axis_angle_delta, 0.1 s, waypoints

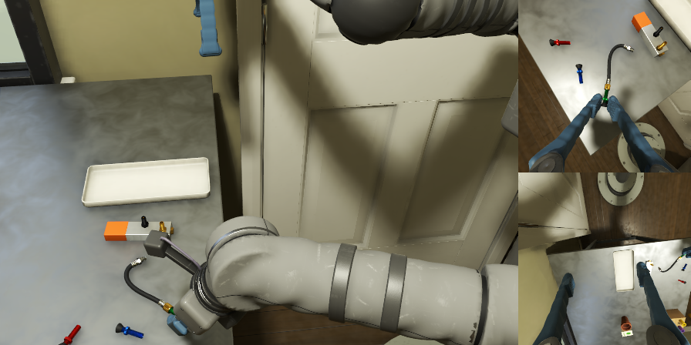R 450 -511 268, 0 0 -100, 39 92 0, 124. L 674 -188 17, 18 -43 -88, -92 -39 0, 12. Camera 791 199 671, -39 -62 -68, -85 53 0

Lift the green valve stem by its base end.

right position: 1.2 1.0 0.0; rotation: 0.11 -0.15 0.98 23.6; gripper: 10.8
left position: 0.0 0.0 4.0; rotation: -0.71 -0.37 -0.59 6.0; gripper: 0.0
